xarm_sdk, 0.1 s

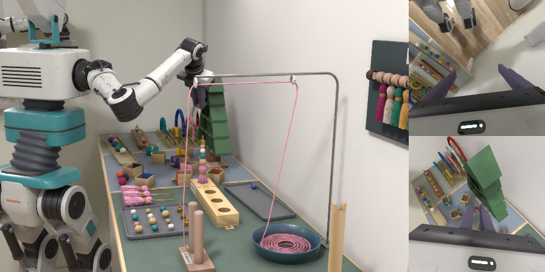R 220 -546 246, 59 12 -80, -15 -95 -26, 17. L 420 180 289, 0 0 -100, 0 100 0, 128. Base. Camera -1427 -1182 548, 91 34 -23, 35 -94 0
right.set_servo_cartesian([219.6, -545.8, 245.9, -161.8, -33.1, -19.3])
right.set_gripper_position(113)
left.set_servo_cartesian([420.1, 180.1, 289.2, 180.0, 0.0, -180.0])
left.set_gripper_position(850)
base.move(0.0, 0.0, 0.0)

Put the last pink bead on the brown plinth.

right.set_servo_cartesian([255.7, -489.6, 236.6, -159.5, -34.8, -13.0])
right.set_gripper_position(73)
left.set_servo_cartesian([420.1, 180.1, 288.9, 180.0, 0.0, -180.0])
base.move(-0.1, 0.0, 0.0)
